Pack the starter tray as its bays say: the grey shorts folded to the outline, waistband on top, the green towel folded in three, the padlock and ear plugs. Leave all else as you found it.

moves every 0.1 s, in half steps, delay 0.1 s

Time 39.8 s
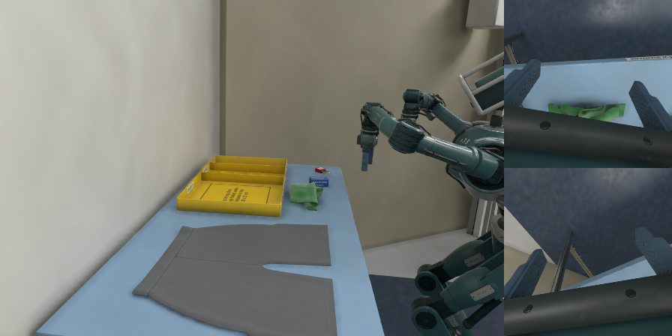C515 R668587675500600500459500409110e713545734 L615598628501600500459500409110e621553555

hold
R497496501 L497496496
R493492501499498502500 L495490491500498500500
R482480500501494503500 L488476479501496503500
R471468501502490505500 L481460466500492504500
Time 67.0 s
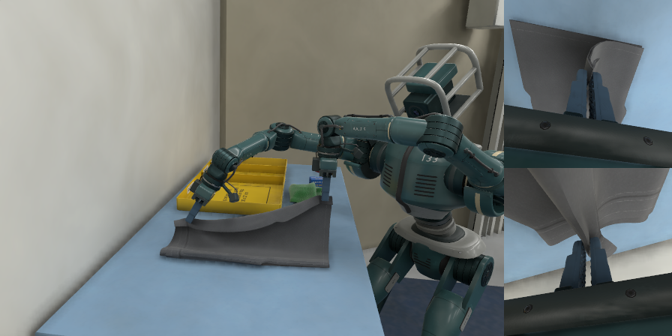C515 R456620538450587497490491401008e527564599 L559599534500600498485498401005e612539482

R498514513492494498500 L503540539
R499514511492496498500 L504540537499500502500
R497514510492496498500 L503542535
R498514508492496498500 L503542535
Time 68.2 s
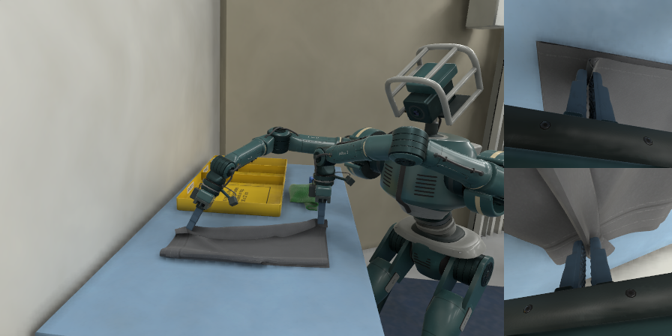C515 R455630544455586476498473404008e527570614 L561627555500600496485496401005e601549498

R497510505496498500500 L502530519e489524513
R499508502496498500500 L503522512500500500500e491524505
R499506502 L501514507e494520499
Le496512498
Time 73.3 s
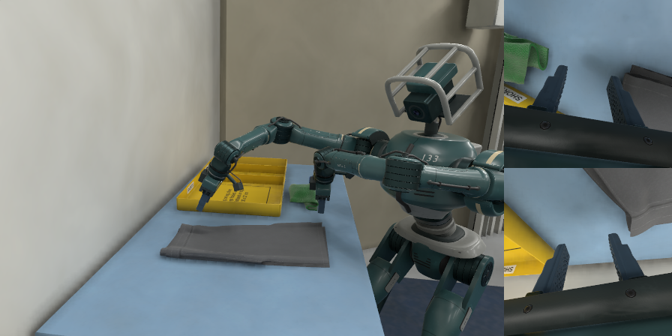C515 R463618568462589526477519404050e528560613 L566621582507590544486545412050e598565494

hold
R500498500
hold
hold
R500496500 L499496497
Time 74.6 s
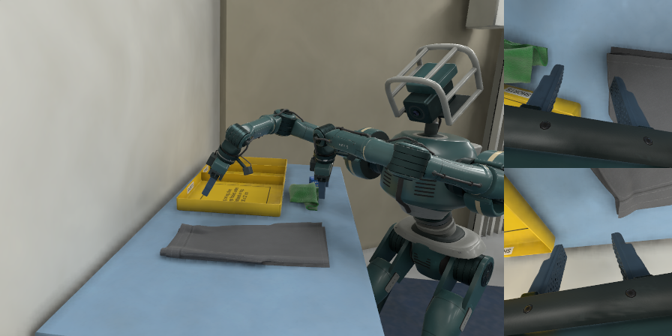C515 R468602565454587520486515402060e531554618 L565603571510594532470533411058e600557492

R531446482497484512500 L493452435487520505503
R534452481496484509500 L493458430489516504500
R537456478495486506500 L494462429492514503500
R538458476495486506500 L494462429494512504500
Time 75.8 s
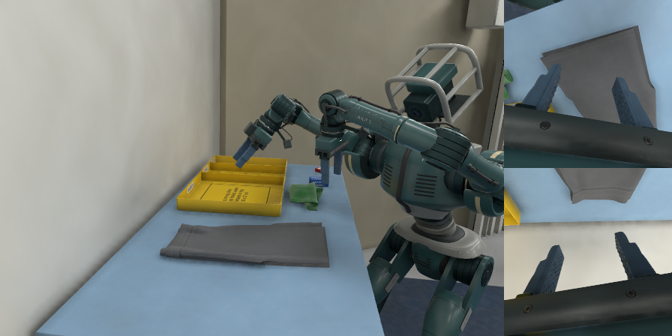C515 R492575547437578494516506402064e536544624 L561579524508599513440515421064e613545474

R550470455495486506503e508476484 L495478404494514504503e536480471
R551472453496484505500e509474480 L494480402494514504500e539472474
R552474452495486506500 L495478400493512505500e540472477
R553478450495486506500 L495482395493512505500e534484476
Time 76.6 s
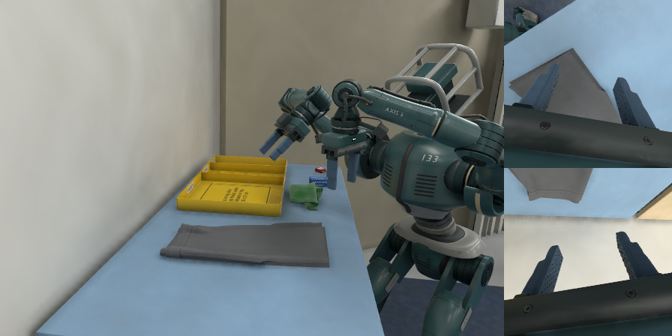C515 R514564526434570475536501407068e539535615 L559571481503600504425505434067e626539463

R547492454496488503500 L497494410496510503500e510506489
R538494463496490503500 L498498426495508502500
R529498472498494504500 L498500444495506502500
R520500481498496504500 L498500462497504501500
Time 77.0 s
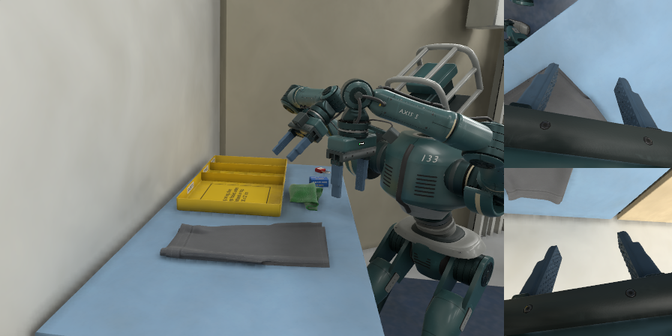C515 R524562517434568468543500410070e540532608 L559570463501600501421502439070e629539461

R512500488 L499500475499502502500
R505500494498498499500
hold
hold
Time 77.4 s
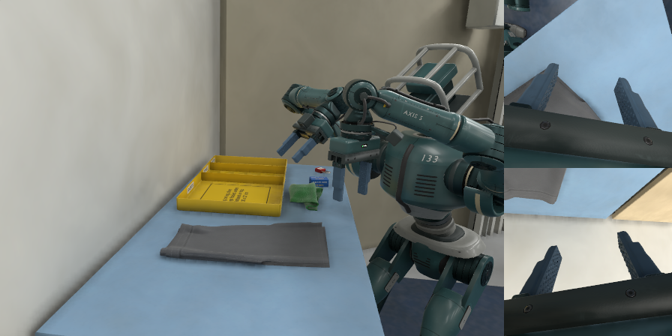C515 R526562515434567467545500411070e541531605 L559570458500600500420500440070e629540460

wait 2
B501503494
B503507484
B505512472
B507516461
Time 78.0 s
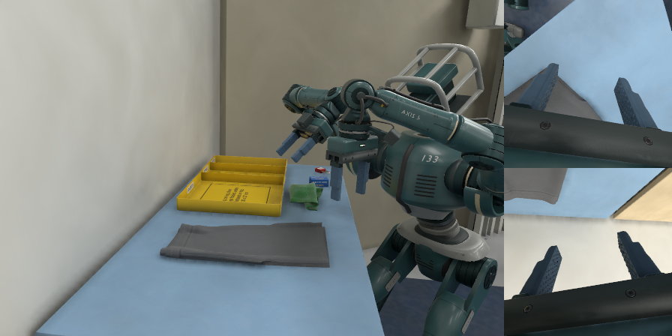C515 R525562516433567468543500410070e542531606 L557570459500600500419500441070e627540459

B509520450
B511524441
B512527434
R500500500 B513530428
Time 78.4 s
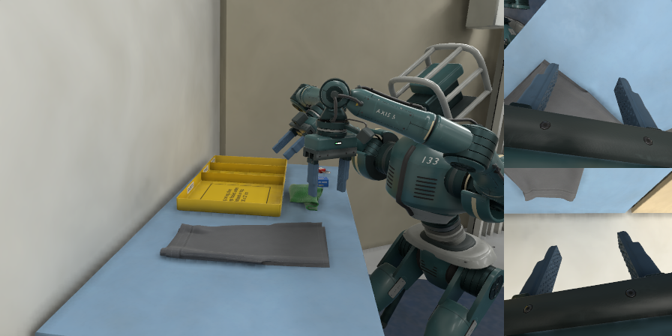C515 R521562525429567477530500405070e550531611 L545570464500600500412500453070e614540454

B514531423
B515532420
B515533419
B515533421
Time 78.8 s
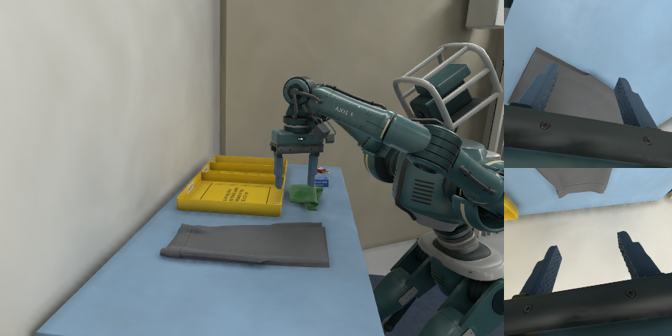C515 R518562540426567494509500400070e565531618 L527570475500600500404500474070e593540451

B514531424
B514529428
B513527434
B511524442
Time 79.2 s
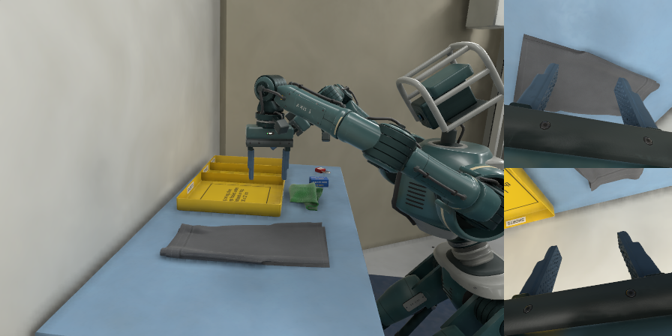C515 R518562555426567510486500401070e581531621 L513570490500600500400500496070e571540451

B508520451
B506515461
B505511472
B503507484
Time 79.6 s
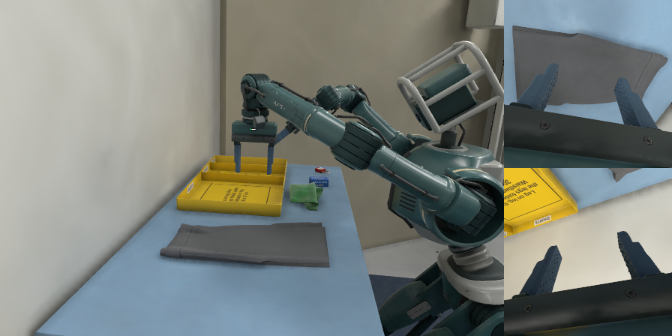C515 R520562566429567521471500404070e592531621 L505570502500600500401500511070e556540455

hold
hold
hold
hold
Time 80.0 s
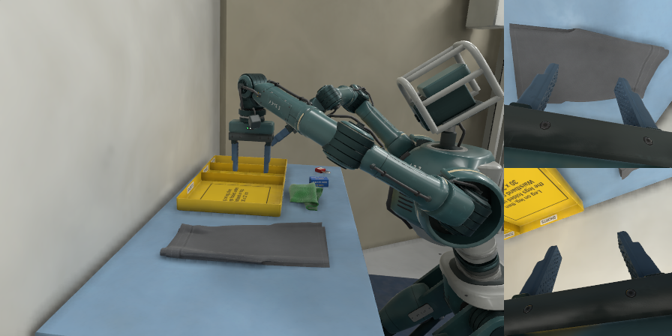C515 R520562567429567523468500405070e594531620 L503570504500600500401500514070e554540456

hold
R500500500500502500500 L500502500
R498500499498504499500 L500506500
R496502498497506496500 L500510500
R495504497495508496500 L499514502
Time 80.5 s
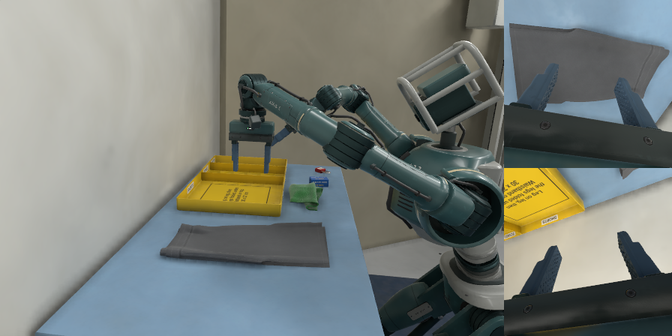C515 R520562567430567524467499406070e594531620 L503570504500600500401500514070e554540455

R495508497494512495500 L499520502
R493510497493518492497 L499526502
R493514497489520490500 L500532500
R491516496489522490500 L500536500500500500497
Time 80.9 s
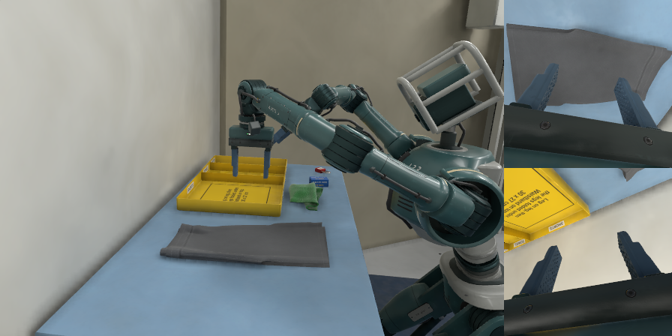C515 R519564567435571527459497409067e591531617 L503575504500600500401500514070e553542454

R491520496487524489500 L499538502
R489524495487526489500 L501538503
R491528496488526488500 L501538503
R491530496488526488497 L499538502e498510490
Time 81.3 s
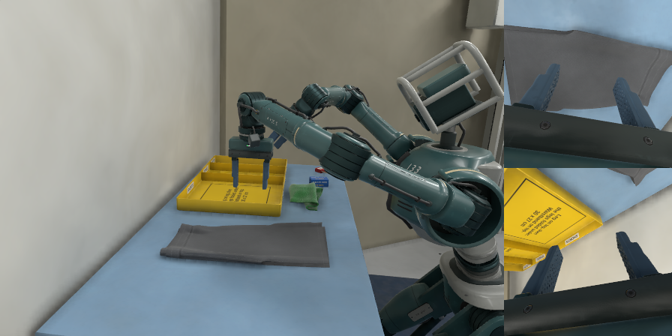C515 R517568566446578531443493418067e587531612 L503582505500600500401500514067e551546451

R493532497487526489497 L499538502
R494536495487524489500 L501538503
R494538495487524489500 L501540503
R494538495487526489500 L499538502500500500497
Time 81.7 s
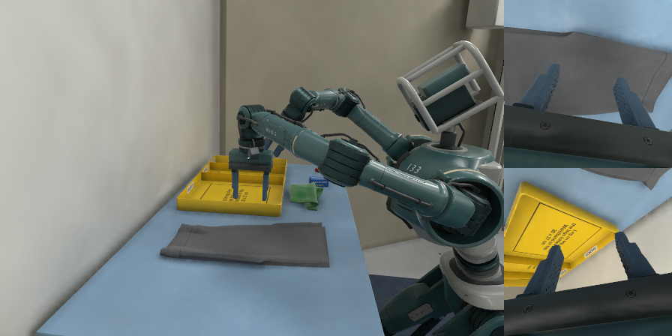C515 R515575565459585532428491431064e582534608 L504591505501600500401501514067e551549449

R493540497487526489500 L499538502500500500497
R494542495488524488500 L499538502
R494544495488524488500 L499540502
R495544496487526489497 L499540502
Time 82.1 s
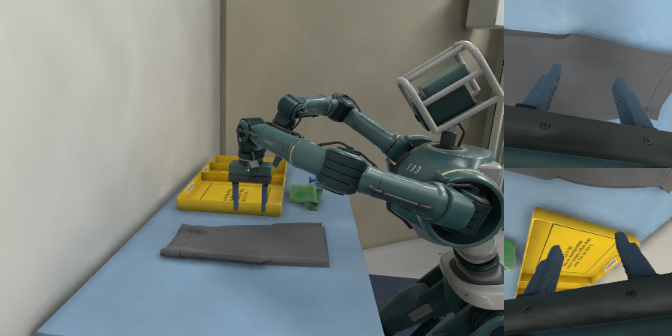C515 R514583564472591531416492446064e577538604 L503599506501600500401501514064e549553448

R495546496487526489500 L498538504
R495546496487524489500 L501538503500502500500e497512496
R495548496488524488500 L499538502e496512498
R495546496487526489496 L499538502499500502497e496514498
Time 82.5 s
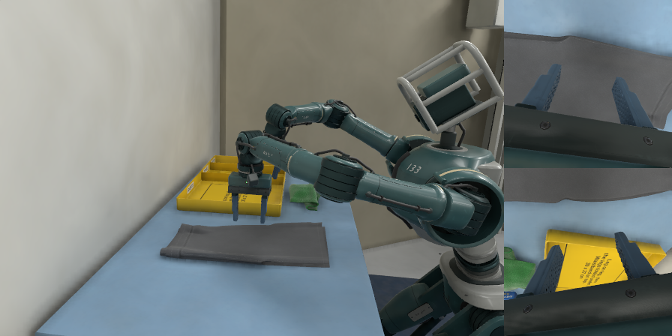C515 R513593563485595526407495464064e573544602 L503607506501600500401501514064e548556448

R495548496486526491500 L499540502500500500497e497516496
R495550496486526493500 L501540503500500500500
R495556496487524496500 L501538503
R494562495485524499500 L499538502
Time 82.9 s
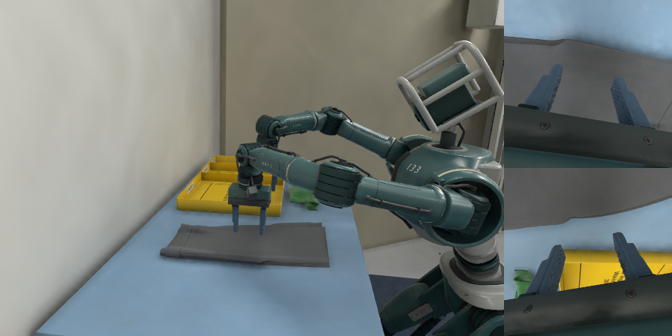C515 R512603562496598519402499482060e570550602 L503615507500600500401500515061e548559447

R494566495485526499500 L499538502
R495568496485526499500 L501538503
R495564497487522500500 L499532502
R496556498488518501500e498526513 L500528500
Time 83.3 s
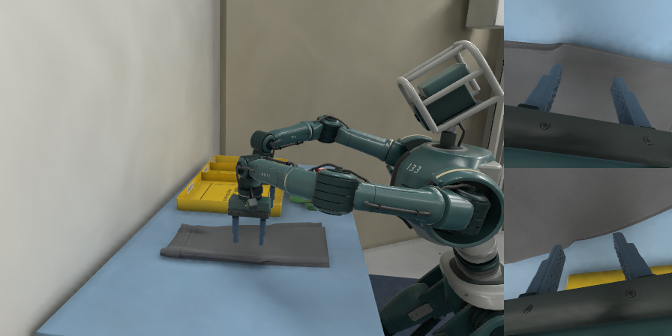C515 R511617561500600509400500501060e569558604 L503624507500600500401500515061e547563447

R497546496491514500500e497520505 L500522500
R496536498491512500500e497518505 L500516500
R498526499494508499500 L499512502
R500514500 L501508503
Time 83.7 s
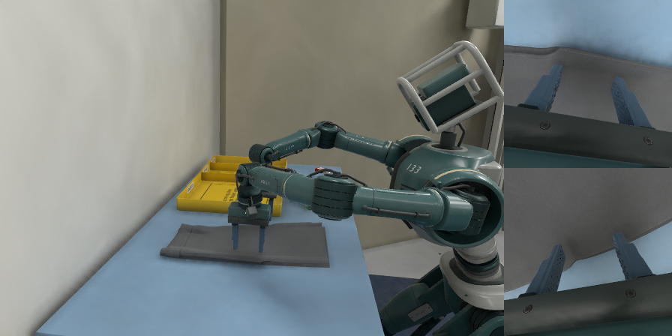C515 R510628561500600501401500512060e568563606 L503628507500600500401500515061e546566447

R500506500500502500500
L501500498
hold
hold
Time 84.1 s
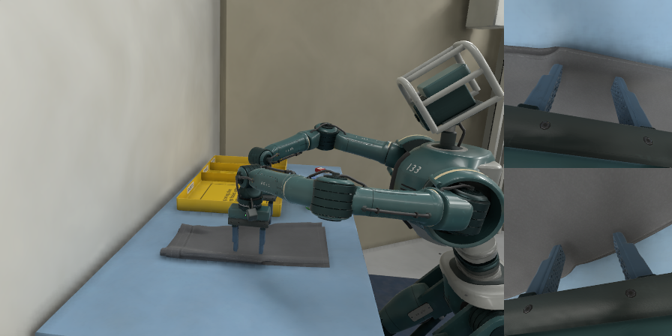C515 R510630561500600500401500515060e568564607 L503630507500600500401500515061e546566447

R500508500 L500510500
R501518503 L499518502502500501500
R500524504 L499524502
R500522504497500501500 L500520500e498500504
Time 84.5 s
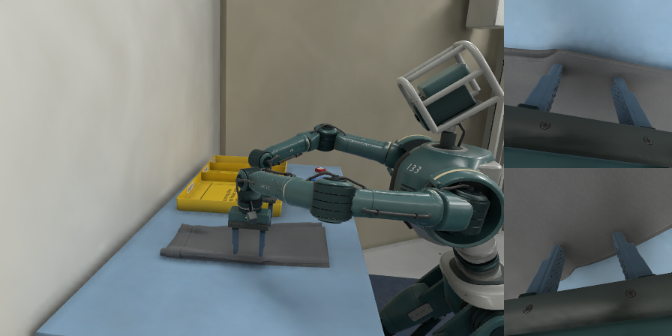C515 R510632561500600500401500515060e568565607 L503632507500600500401500515061e546567447

L500514500500500500497e499500502
R501504503
hold
R500502500
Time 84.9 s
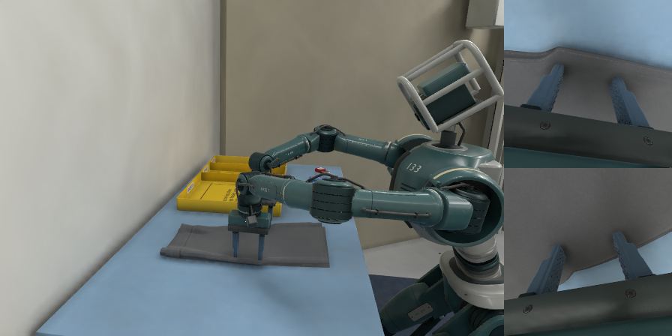C515 R510634562500600499401500515060e568566608 L503634507500600500401500515058e546568447

hold
hold
L500500500500500500503
hold
L500500500500500500497
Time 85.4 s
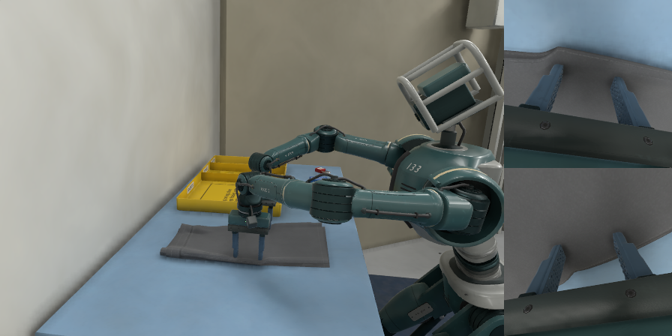C515 R510634562500600499401500515060e568566608 L503634507500600500401500515061e546568447

hold
R500502500 L500502500
R500506500 L500506500
R500510500 L500508500
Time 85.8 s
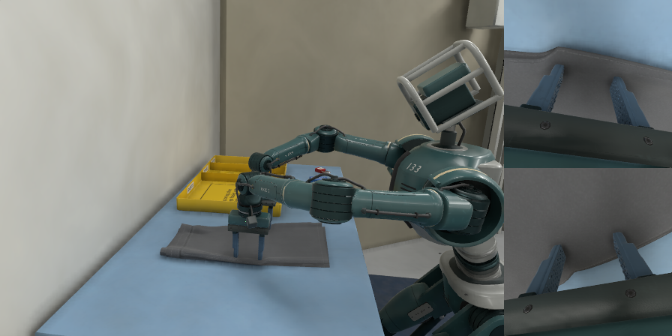C515 R510634562500600499401500515060e568566608 L503634507500600501401500515058e546568447

R500510500 L500508500
R500508500 L500508500500500500503
R500506500 L500508500
R500508500 L500510500
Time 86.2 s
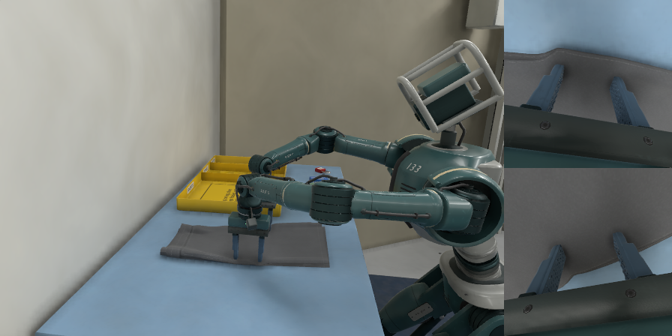C515 R510636562500600499401500515060e568567608 L503636507500600501401500515058e546569447

R500508500
R500508500
R500510500
hold
R500508500501500498493 L501510498500500500492
hold
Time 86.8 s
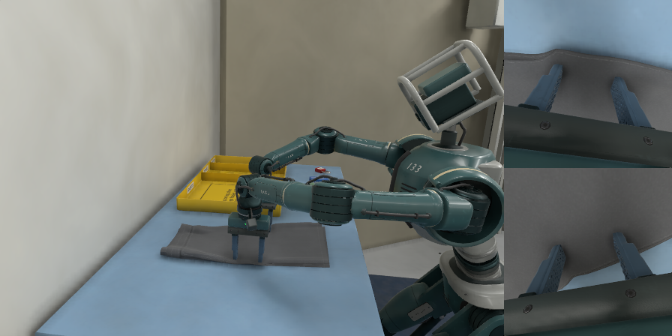C515 R510637561500600499401500515060e568568608 L503636508500600501401500514061e546569448

hold
L498508499500500500503
R500510500500500500497 L498508499500500500497
hold
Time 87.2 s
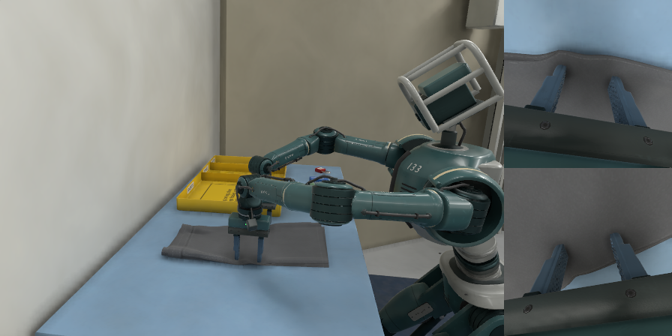C515 R510637561500600499401500515054e568568607 L503636507500600501401500514054e546569448

hold
R499508502
R499508502500500500494 L500510500500502500495
hold
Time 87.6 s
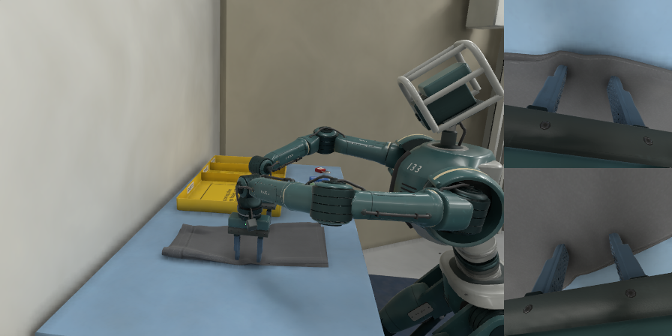C515 R510637561500600499401500515051e568568608 L503636507500600501401500514050e546569448

R500510500501500498496 L498508499500500500495
hold
R500508500500500500495 L498508499500500500496
hold
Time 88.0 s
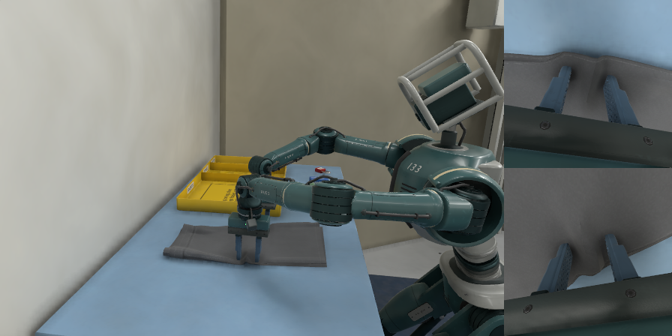C515 R510637561500600500401500515042e568568607 L503636508500600501401500515041e546569448

R499510502500500500495 L501510498499500502494
hold
R499510502501500498495 L499508497500500500496
hold
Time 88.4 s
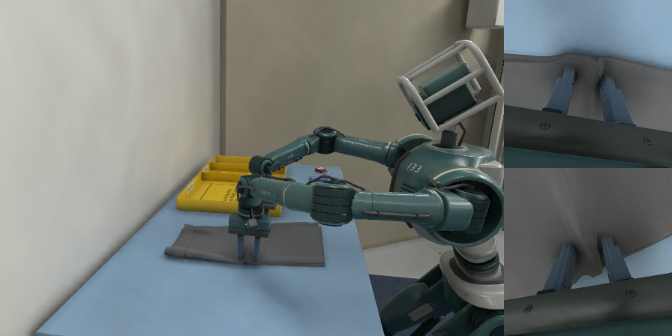C515 R510637561499600499401500515033e568568608 L504636508499600501401499515032e546569447

R500508500500500500495 L498510499498500499495
hold
R499510502500500500494 L498510499500500500495
hold
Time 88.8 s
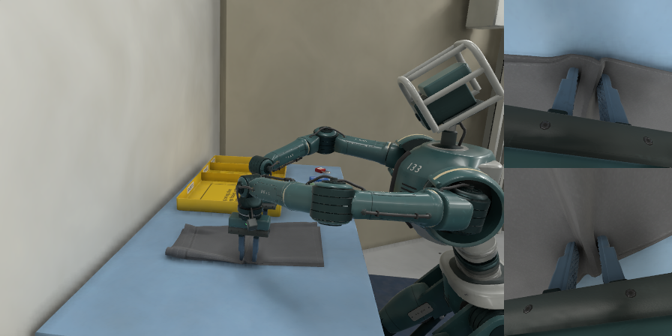C515 R510637561500600499401500515025e568568608 L503636508499600500401499515025e546569448

R499510502500500500495 L499508497500500500494
hold
R499508502500500500494 L499510497498500499495
hold
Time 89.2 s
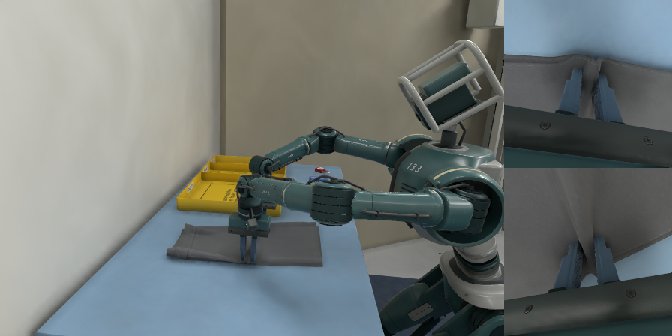C515 R510637561500600499401500515017e568568608 L503636508499600501401499515016e546569447

R499510502501500498494 L501510498500500500495
hold
hold
L501510498499500497500
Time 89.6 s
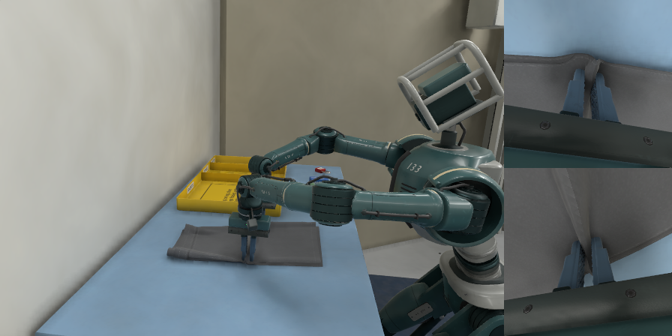C515 R510637561500600499401500515011e568568608 L503636508499600501401499515010e546569447

hold
R499510502
hold
hold
hold
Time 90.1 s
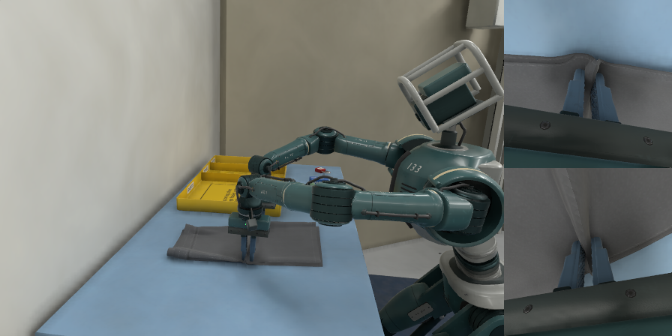C515 R510636561500600499401500515010e568568607 L503636508499600501401499515010e546569447

hold
hold
hold
hold
hold
R502508501
hold
R501510503
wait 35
R502510501502500501495 L501508498498500499495
L501510498498500499495
hold
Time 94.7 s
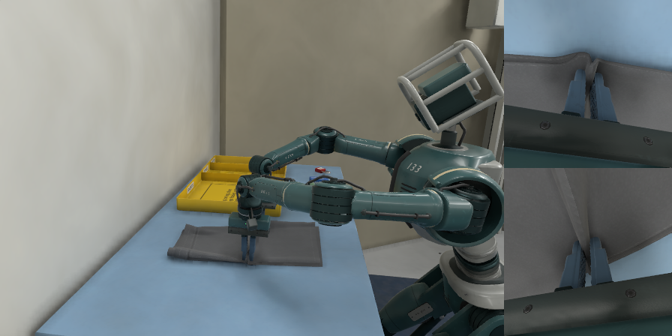C515 R510636561499600500401499515008e568567608 L503636508499600500401499515008e546569448

R499510502
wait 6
R501500503 L501500498
R501488503 L501490498
R499472502 L499474497
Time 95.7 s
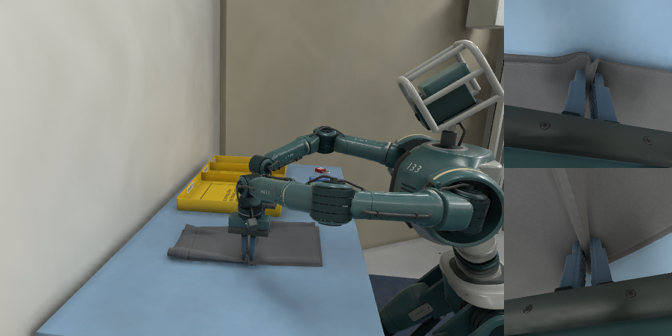C515 R510636561500600500401500514008e568567608 L503636508499600500401499515008e546569448

R500458500500500500500 L499458497
R500454500 L500452500501500498500
R499454502501500498500 L500454500
R499452502 L500456500
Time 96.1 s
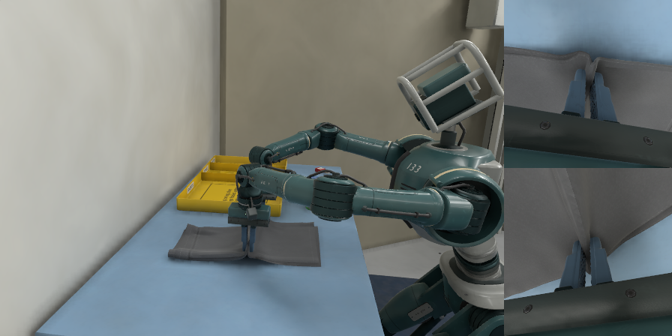C515 R510628561500600500401500515008e569564608 L503627507500600501401500515008e546566447

R500454500 L501458498
R500464500 L501464498
R500476500 L498472499
R500486500
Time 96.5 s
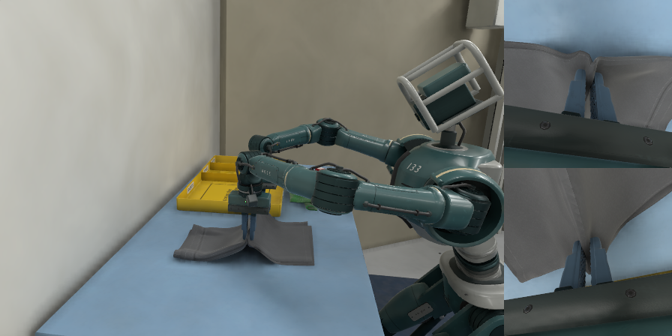C515 R510619561501600500401501515008e569560607 L503619507500600501401500515008e547563447

L500496500
hold
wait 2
R499496502 L499494497
R499488502 L498488499
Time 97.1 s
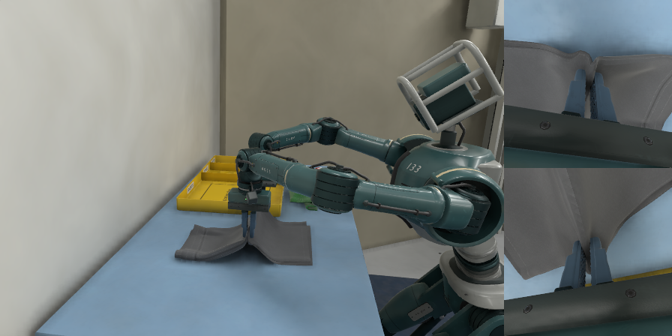C515 R510618561501600500401501515008e569559607 L503618508500600501401500515008e547562447

R500474500501500503500 L498476499499500502500
R500464500500500504500 L500464500e505478504
R499450502500500504500 L500450500500500504500e508470502
R499442502500500504500 L500442500500500504500e508468502
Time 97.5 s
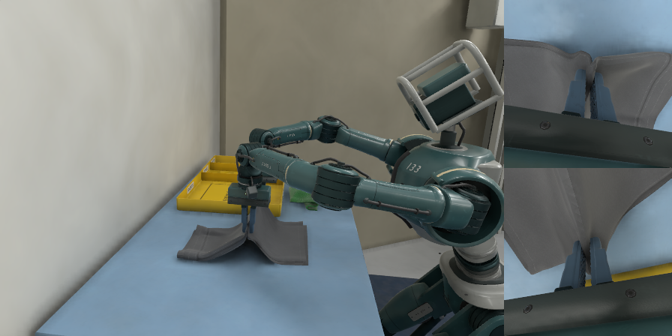C515 R510613561499600500401499515008e570557607 L503613507500600500401500515008e547559448

R498436499502500505500 L498438499499500506500
R498436499502500505500 L496438500499500506500
R497440501502500505500 L496440500499500506500
R496442500501500507500 L497440501502500505500
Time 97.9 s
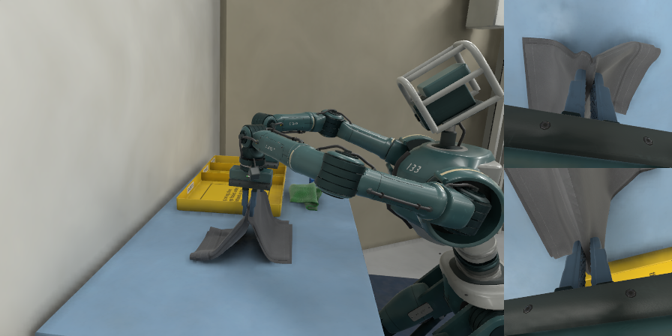C515 R509601561495600501401495515008e571551606 L502601508495600500401495515008e549553448

R494442499500500509500 L495442502501500507500
R494444499501500512500 L492444503501500512500
R490448502504500515500 L488446503501500516500e513470500
R486448502504500520500 L486448502502500519500e515470496
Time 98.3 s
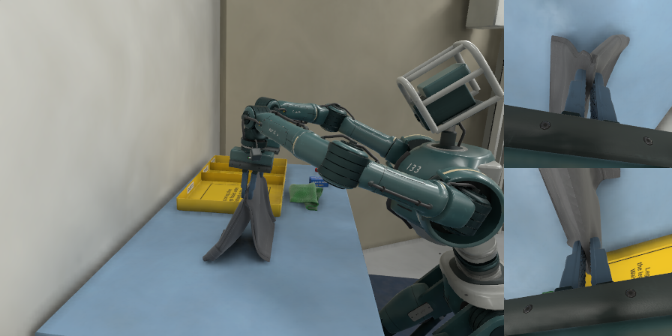C515 R508589561489599501402489515008e573546605 L501589508490599501402489515008e551548449

R481448502503500521500 L481448502503500521500
R477448502503500521500 L476450504503500521500
R471450504503500521500 L471450504503500521500
R469452505503500521500e511476492 L469452505503500521500
